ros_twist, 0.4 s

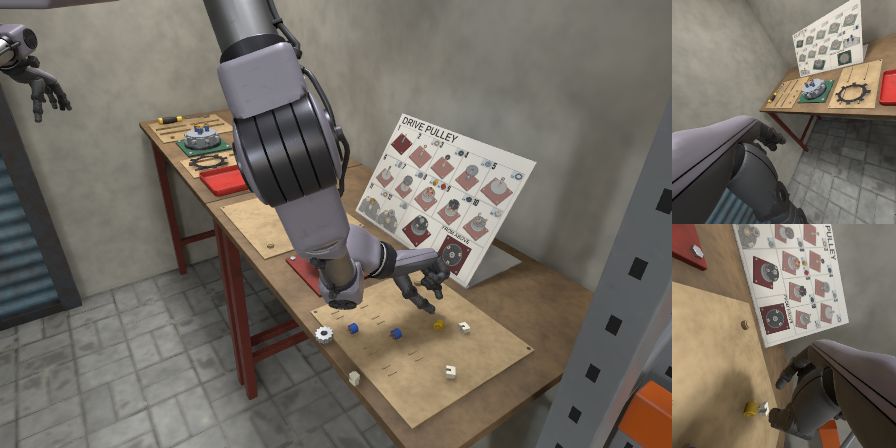R 105 -571 63, -22 -60 -77, 80 -57 21, 13, tips 15 27 124, 22 66 126, 5 43 74, -11 40 66, -27 37 59. L 593 425 260, 0 0 -100, -100 0 0, 96, tips 15 12 123, 26 -105 124, 5 -106 125, -16 -106 122, -40 -102 103. Base. Camera -541 -424 594, 86 5 -50, 6 -100 0

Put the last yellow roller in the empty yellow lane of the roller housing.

right_twist: {linear: {x: -0.015, y: -0.012, z: -0.025}, angular: {x: -0.01, y: -0.01, z: -0.03}}
right_gripper: {position: 0.013}
right_thumb: {thumb_x: 0.000, thumb_y: 0.000, thumb_z: 0.000}
right_index: {index_x: 0.000, index_y: 0.000, index_z: 0.000}
right_middle: {middle_x: 0.000, middle_y: 0.000, middle_z: 0.000}
right_ring: {ring_x: 0.000, ring_y: 0.000, ring_z: 0.000}
right_little: {little_x: 0.000, little_y: 0.000, little_z: 0.000}
left_twist: {linear: {x: 0.000, y: 0.000, z: 0.000}, angular: {x: 0.00, y: 0.00, z: 0.00}}
left_gripper: {position: 0.096}
left_thumb: {thumb_x: 0.000, thumb_y: 0.000, thumb_z: 0.000}
left_index: {index_x: 0.000, index_y: 0.000, index_z: 0.000}
left_middle: {middle_x: 0.000, middle_y: 0.000, middle_z: 0.000}
left_ring: {ring_x: 0.000, ring_y: 0.000, ring_z: 0.000}
left_little: {little_x: 0.000, little_y: 0.000, little_z: 0.000}
cmd_vel: {linear: {x: 0.000, y: 0.000}, angular: {z: 0.000}}
